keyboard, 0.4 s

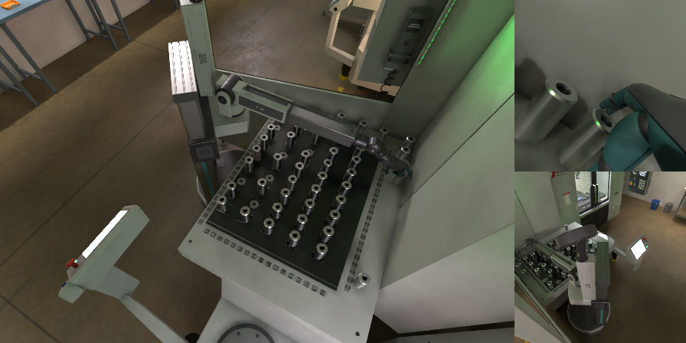R 743 1154 765, 34 92 -20, 80 -39 -45, 93, tips 15 -9 122, 24 102 119, 6 104 123, -9 31 78, -18 33 70. Base. Camera 1216, 0 83 56, 100 0 0

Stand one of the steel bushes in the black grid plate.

> f6 x4 thumb -1 7 1 middle 0 -3 0 ring -1 0 -2
